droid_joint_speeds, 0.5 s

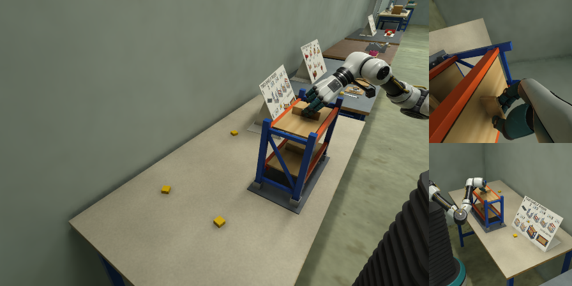R joints 15 61 130 76 -67 -48, 472 -286 292, 60 -10 -80, 23 97 6, 8, tips 15 37 123, 24 60 125, 6 60 125, -10 42 56, -22 42 51. Torso joints 423. Base. Camera 509 574 679, 29 -78 -56, -94 -35 0

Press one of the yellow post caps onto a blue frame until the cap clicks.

[0.43, -0.06, -0.21, 0.07, -0.30, 0.17, 0.55, -0.001, -0.041, 0.003, 0.000, 0.034, 0.000, 0.000, 0.033, 0.000, 0.000, -0.004, 0.016, 0.001, -0.003, 0.009, 0.000, 0.000, 0.000, 0.000]
